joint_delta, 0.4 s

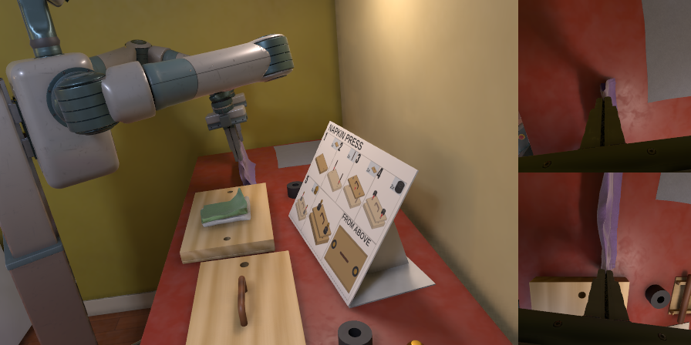R joints 94 9 -104 104 -96 81 -138, 535 37 124, 10 -7 -99, 80 -59 12, 2. L joints 99 40 -113 98 91 -66 116, 654 231 123, 11 -6 -99, 85 -51 13, 2. Torso joints 749. Base. Camera -67 -1121 565, 47 81 -36, 83 -54 -14

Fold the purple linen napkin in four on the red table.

R494439468540440525626498 L491576477604405571558498 B500500500
